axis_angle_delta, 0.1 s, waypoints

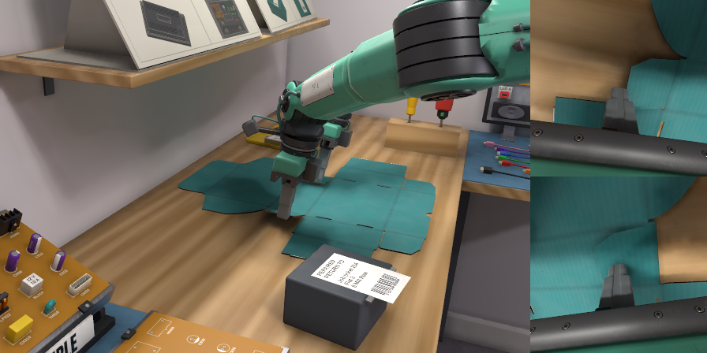R 636 -276 22, 16 18 -97, -13 -97 -20, 0. L 670 -19 39, 14 -1 -99, -15 -99 -1, 0. Base. Camera 525 916 468, 18 -92 -36, -98 -21 5

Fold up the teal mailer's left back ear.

right position: 0.1 0.0 -1.4; rotation: -0.03 -1.00 0.08 0.3
left position: -0.5 -3.5 2.8; rotation: -0.89 0.20 0.42 1.2
base: 0.0 0.0 -0.1
